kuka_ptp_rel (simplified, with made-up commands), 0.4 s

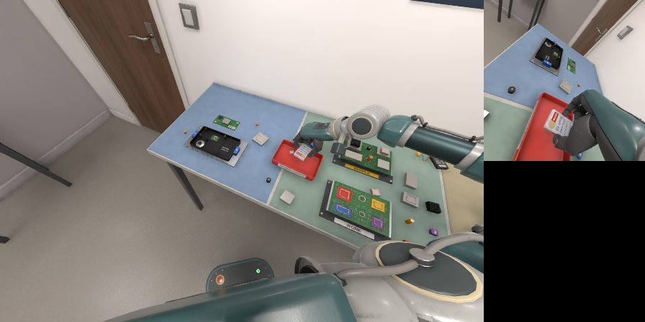R joints 43 88 -59 116 91 -39 -15, 445 -303 90, 1 0 -100, 79 62 1, 22, tips 15 21 125, 15 72 125, 6 45 63, -10 43 56, -22 42 51. Torso joints 730. Base. Head -11 57. Camera 121 -19 586, 54 -10 -84, -19 -98 0

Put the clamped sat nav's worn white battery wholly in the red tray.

PTP_REL {A1 -4.66, A2 -3.50, A3 -3.30, A4 -4.10, A5 -3.52, A6 6.55, A7 -1.77}
GRIP(7.1)
